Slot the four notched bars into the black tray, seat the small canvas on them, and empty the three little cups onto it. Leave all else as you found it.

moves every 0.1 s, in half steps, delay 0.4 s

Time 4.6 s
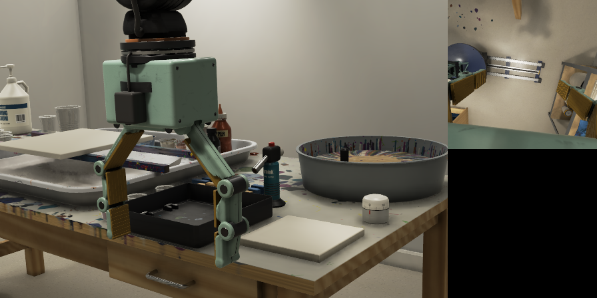C511 R479568440500600500578500437176e432378464

hold
B500504500
B500514500
B500527500
B500539500
B500549500
B500555500
B500557500
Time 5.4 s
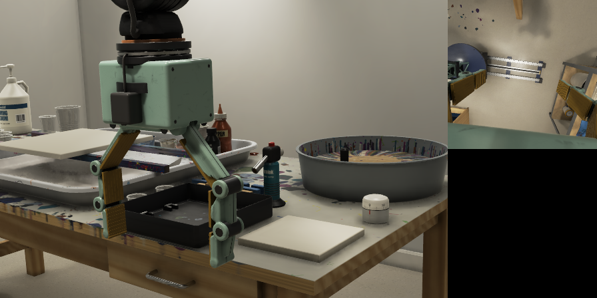C511 R476568442499600500578501437176e430378465

B500556500
B500551500
B500543500
B500532500
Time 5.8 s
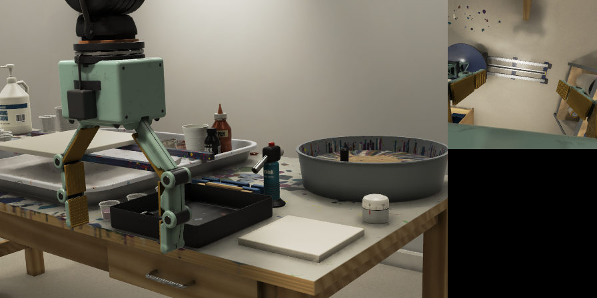C511 R459568456500600500578500437176e414378477

B500518500
B500506500
hold
hold
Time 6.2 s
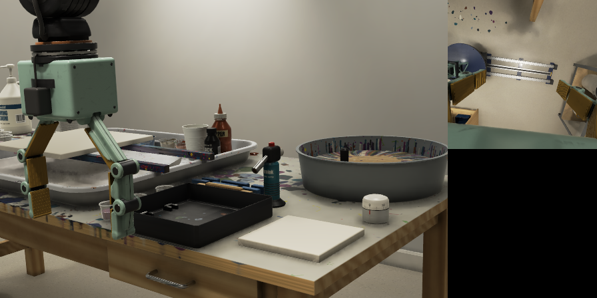C511 R443567470500600500578500437176e397377492

hold
hold
R508496537500506497500
R514494578501514492500
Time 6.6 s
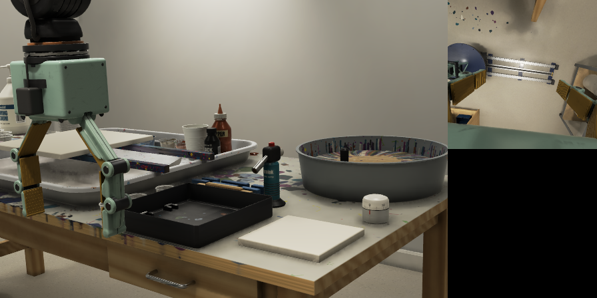C511 R441568471500600500578500437176e393377495

R518490610500518490500
R520488623500520487500
R520486633502520486500
R517486635505520486500
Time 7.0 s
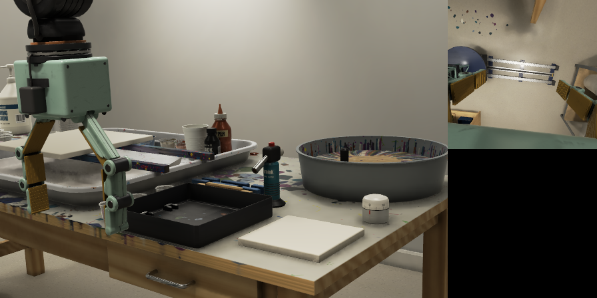C511 R442567476502600500576499435176e393377496

R516486634506520485500
R516486634506518485500
R514484635505518486500
R516480634505518486500
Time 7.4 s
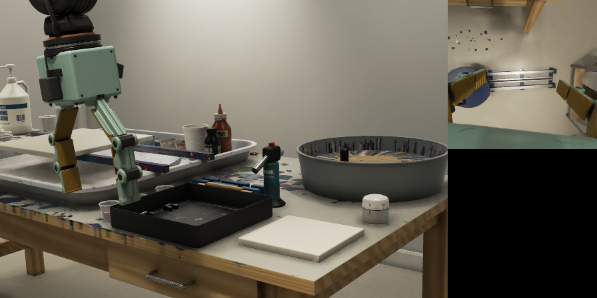C511 R446565504511599498564492424176e394372514

R520476633505516486500
R522472634505516486500
R519474634508514487500
R515478632506510485500
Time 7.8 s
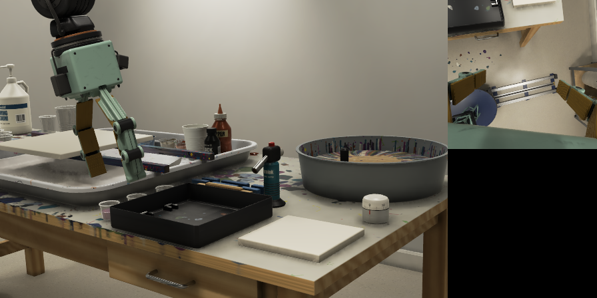C511 R448564532522597498551487415176e393369534

R512480629508510484500
R511482630508510484500
R508484627508508484500
R505486629510508483500
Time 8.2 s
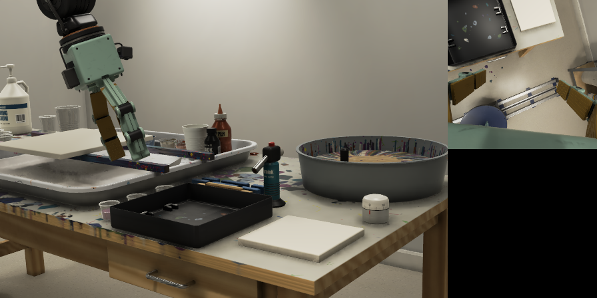C511 R450560559532595496539483409176e390367555

R501486630510508483500
R498486630511508482500
R499486631511506482500
R495486632511506482500
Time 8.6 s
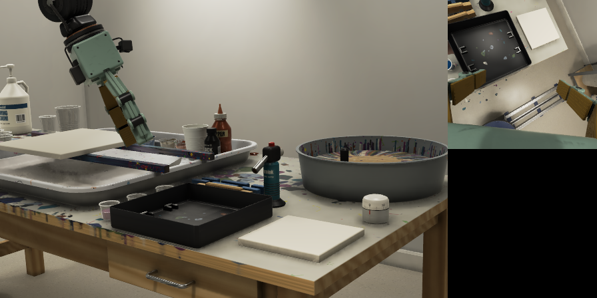C511 R451557586542591495529482406176e386367576

R490488636514506482500
R487488635514506482500
R486490634514506482500
R483490633515506484500
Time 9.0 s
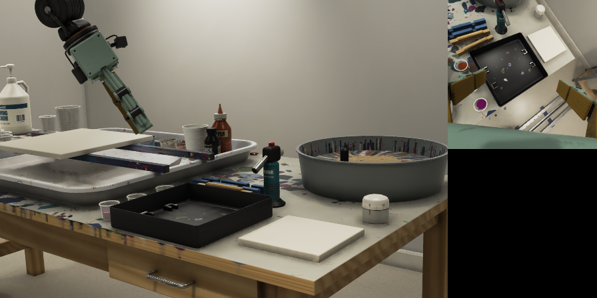C511 R450554614553585497519485403176e379369596

R481488627517504482500
R481490610514504485500
R484494582512502489500
R493498540
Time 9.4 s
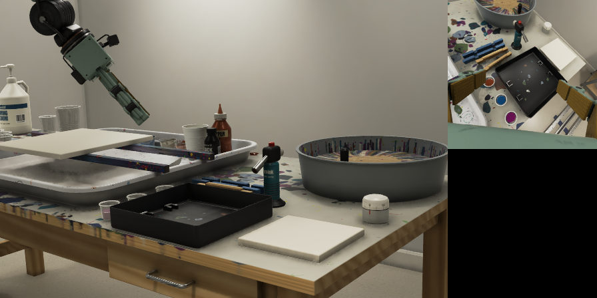C511 R447552640562578500512490401176e370373616

R499498508
hold
hold
hold
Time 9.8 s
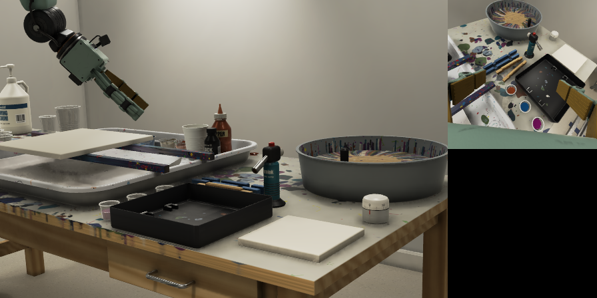C511 R442551665570571503506499400176e361378631

hold
R502502499
hold
R502500499
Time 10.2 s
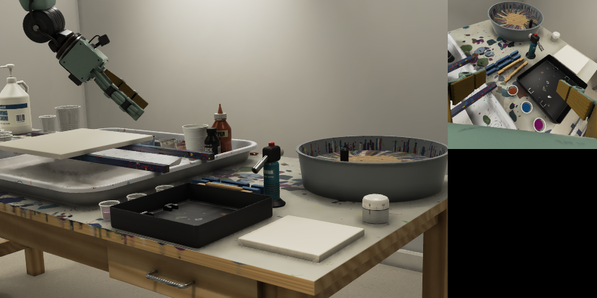C511 R442550665570571505507500400176e361378632

hold
hold
R523518517500510497460
R549536535501520494460
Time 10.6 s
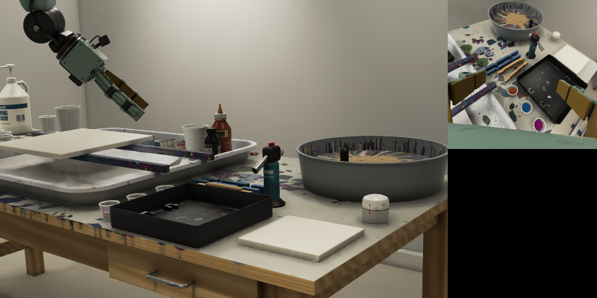C511 R443551665570571505507500400176e361378632

R571552551499526496460
R577552552500528493460
R581554557500530490460
R582560558500530490460
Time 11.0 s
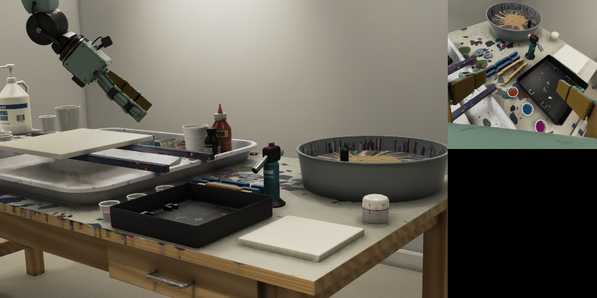C511 R446553667571570502502500400171e362380633

R581556557500528490460
R581554557500528490460
R578556556498526491460
R576552553500524490460
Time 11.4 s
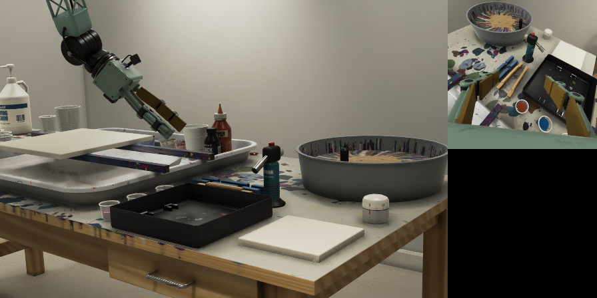C511 R463565679572567484480499402114e370399648

R572548548500522490460
R568546544499520488474
R564544542499518488500
R559540538500516490500
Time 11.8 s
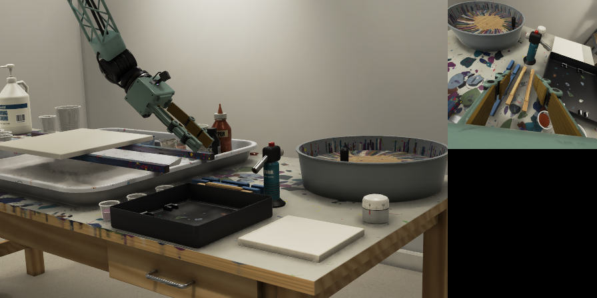C511 R480577691569564466457498410057e379424661

R553534533498514491500
R533522520500508493500
R513510508
hold
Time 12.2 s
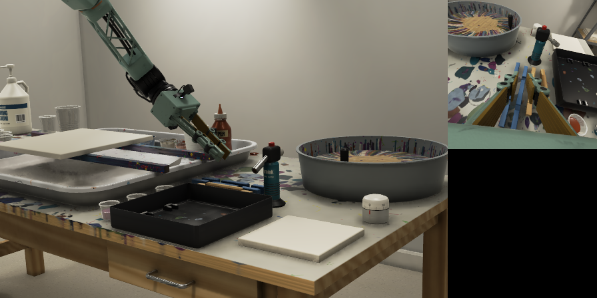C511 R492585700564561454443498418024e386453669

hold
R510520493
R518540487
R518560487500498500500
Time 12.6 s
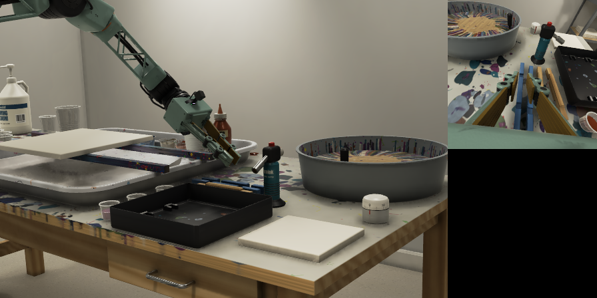C511 R499590704562559448436499423024e390472672

R510556493
R500546497
R500532500
R500514500
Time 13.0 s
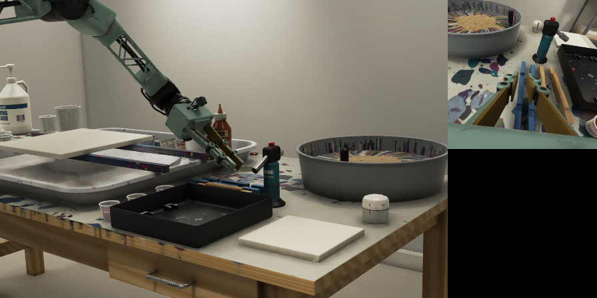C511 R501595703563559449437500422024e391474671

hold
hold
R500500500500498500477
hold
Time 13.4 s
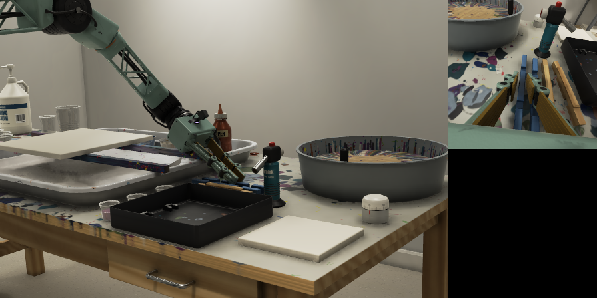C511 R502605702563558449437500422024e392482672

hold
hold
hold
hold
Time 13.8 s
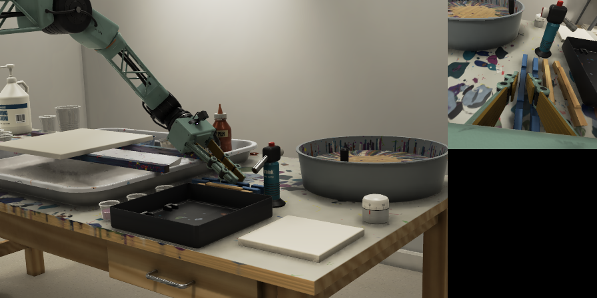C511 R502605702564558449438500422024e392482672

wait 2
R498464497
R492430489
R471418465
R456430438
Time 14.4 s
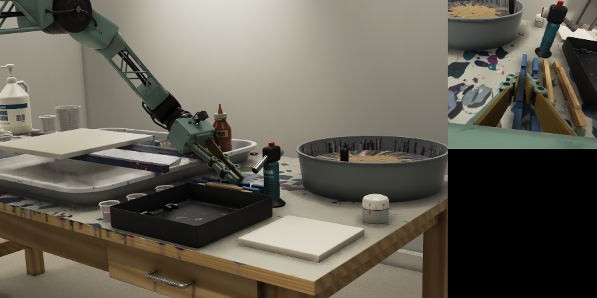C511 R502605702564558450438500421015e392482672

R442450416500504503500
R432468404
R433484392
R441488386
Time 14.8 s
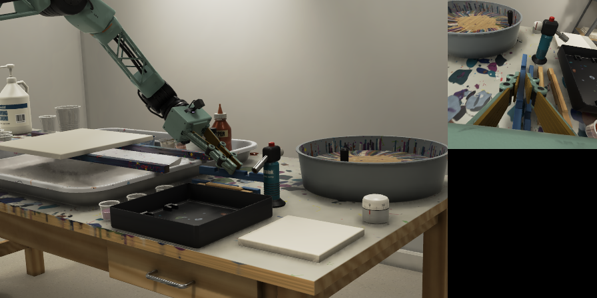C511 R500596700565558451439501421015e391466670

R457494380
R471500376
R489508373497508502500
R502512373
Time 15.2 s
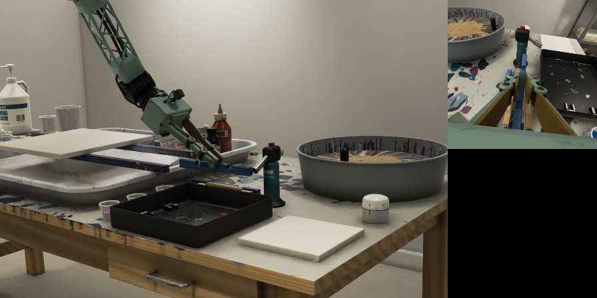C511 R486586678566558453441502420015e387441664

R512516383
R514516399
R508510441
R504504479
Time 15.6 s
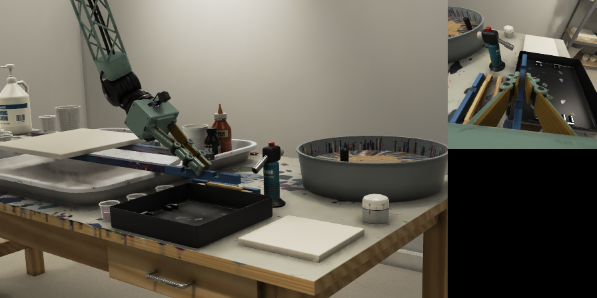C511 R479586656565559452440502420015e391430655

hold
hold
R499530498
R497558500500500497500
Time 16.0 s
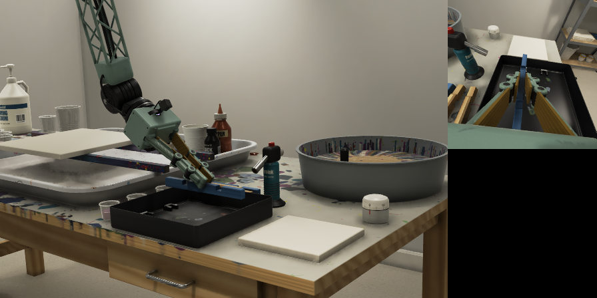C511 R481589632564559451438501421015e399428646

R500564500
R498552501
R500540500
R500532500501498502512
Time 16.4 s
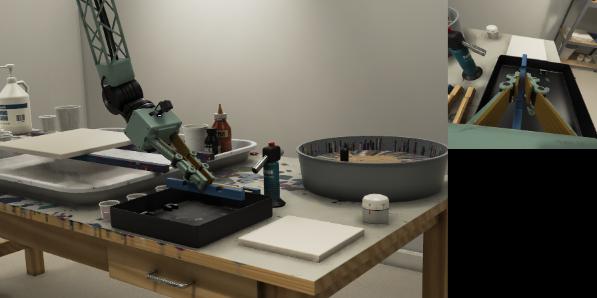C511 R481591631563559449437500422015e400430647

R500516500
hold
R502502499
hold
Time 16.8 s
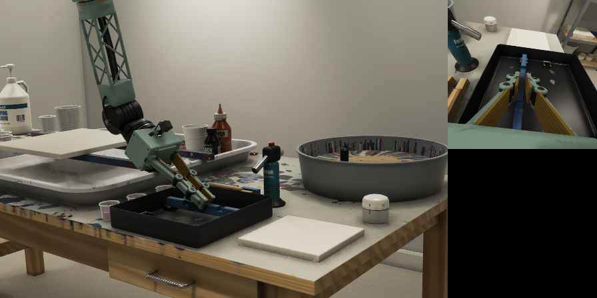C511 R481603632564557449437501422015e402442651

hold
hold
hold
R500468503
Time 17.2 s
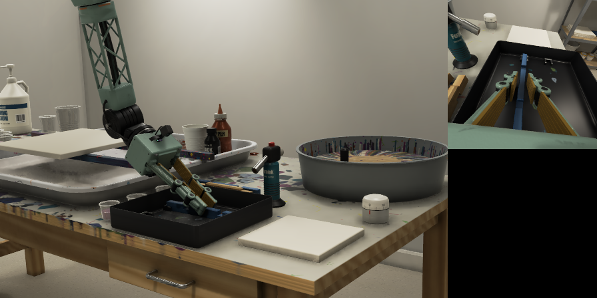C511 R481605631564557449437500422027e403443651

R503438510500500500496
R506430538500502500500
R514446568
R517470595496502498500
R518486610
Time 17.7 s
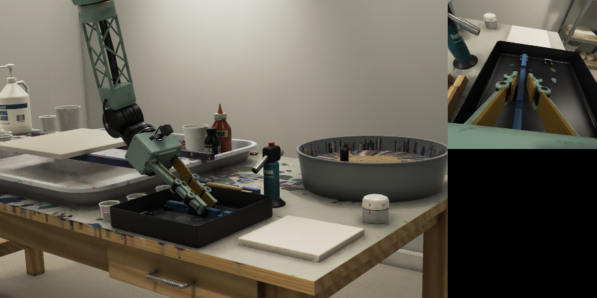C511 R481603632564557449438501422027e402441650

R516500614498500497500
R515498612
R513498613499498496500
R513500613
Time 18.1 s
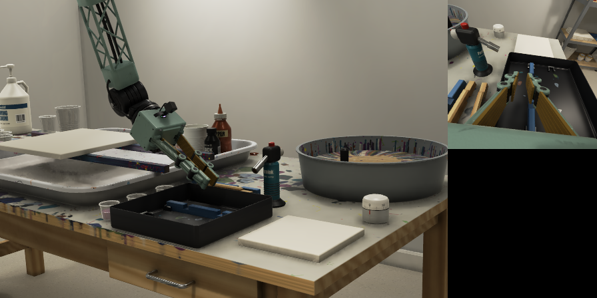C511 R483591642563558448437500423023e396435653

R513500613
R512500612
R511500604499496496500
R511500590
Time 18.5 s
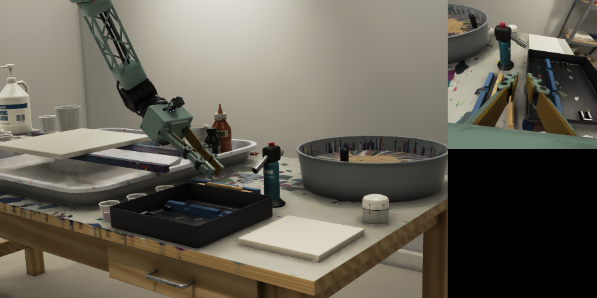C511 R487590670562556446435499424023e391446663

R508502554
hold
hold
hold
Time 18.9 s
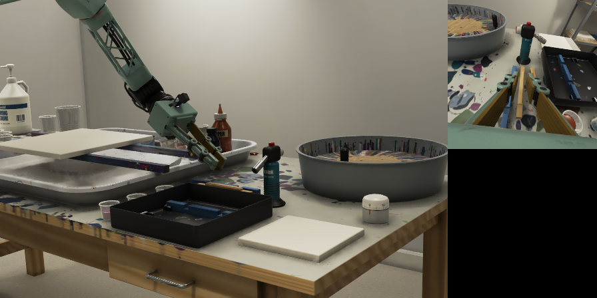C511 R489590694562556445435498424023e386460672

R510520490
R521542481
R521560481
R511560492
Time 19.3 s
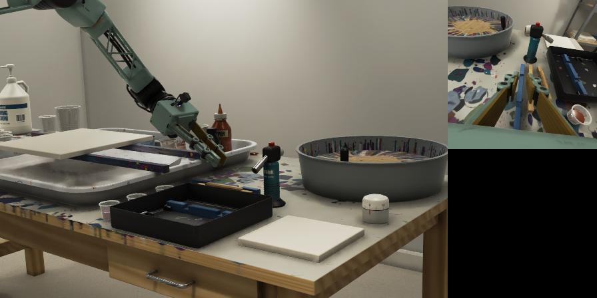C511 R490590701564555446436499424023e385465674

R503548498
R502534499
R500516500
hold
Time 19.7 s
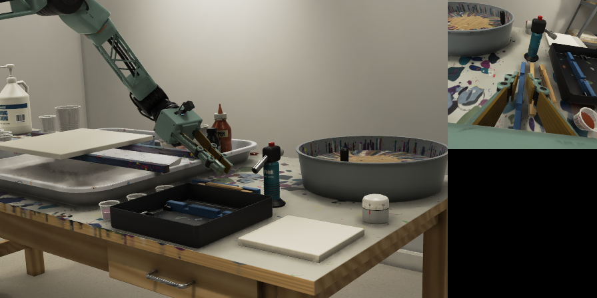C511 R493597698564555446436499423023e388471673

hold
R499498498500500500477
hold
R500500500
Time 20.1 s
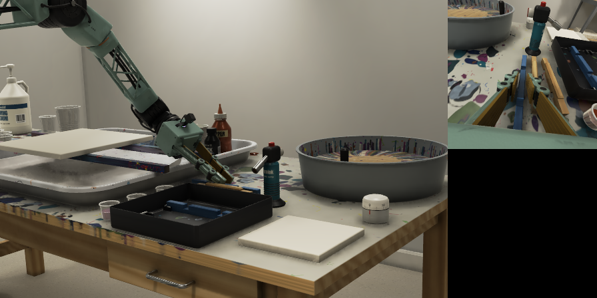C511 R493605697564554446436500423023e389478674

hold
hold
hold
hold
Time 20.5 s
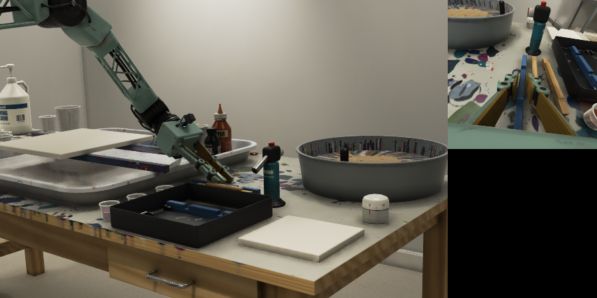C511 R493605697564554446436500423018e389478674

hold
R499466496
R496434488
R482418463
R472426433501500502500
R463448408
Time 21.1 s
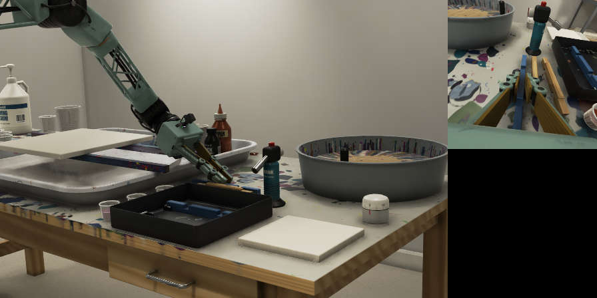C511 R493605697564554446436500423015e389478674

R456470395
R457488387
R460494385
R465500381
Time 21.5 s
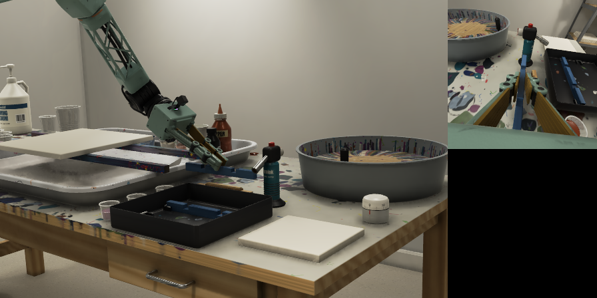C511 R489589687567554449439502421015e387456670

R467504380
R468508381497504502500
R469508383
R469510380
